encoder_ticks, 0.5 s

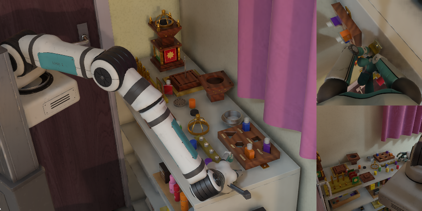R joints 79 79 65 -117 -70 -70, 383 -535 24, 79 30 -53, -49 83 -26, 13, tips 0 -12 146, -21 7 88, -10 -14 112, -8 12 147, -39 -13 146. Torso joints 766. Base. Camera -594 -1286 1115, 57 61 -55, 69 -72 -8
2942,2945,2793,721,1256,1251,13,0,-12,146,-21,7,88,-10,-14,112,-8,12,147,-39,-13,146,766,0,0,2048

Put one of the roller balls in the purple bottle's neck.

2942,2929,2807,721,1256,1252,11,0,-9,144,-20,7,93,-12,-16,105,-6,8,145,-39,-13,146,766,0,0,2048
